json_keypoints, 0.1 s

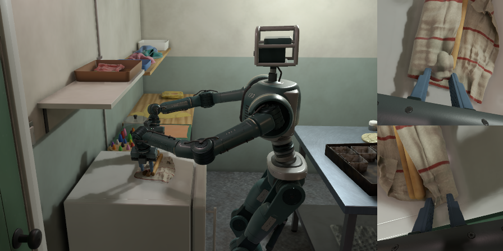R 610 -92 38, 0 33 -95, 100 1 0, 24. L 580 168 48, -1 -38 -92, -100 1 1, 33. Base. Camera 203 1672 773, 12 -94 -32, -99 -12 0
{"right": {"points": [610.9, -131.6, 151.9, 588.5, -92.6, 38.5, 632.5, -92.3, 38.4]}, "left": {"points": [581.2, 213.9, 158.6, 553.8, 168.3, 47.8, 606.5, 167.9, 47.5]}, "base": [0.0, 0.0, 0.000]}

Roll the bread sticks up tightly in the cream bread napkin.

{"right": {"points": [610.3, -133.4, 148.2, 588.5, -92.8, 35.3, 632.4, -92.4, 35.5]}, "left": {"points": [580.8, 215.1, 154.5, 553.6, 167.1, 44.7, 606.3, 166.8, 44.4]}}
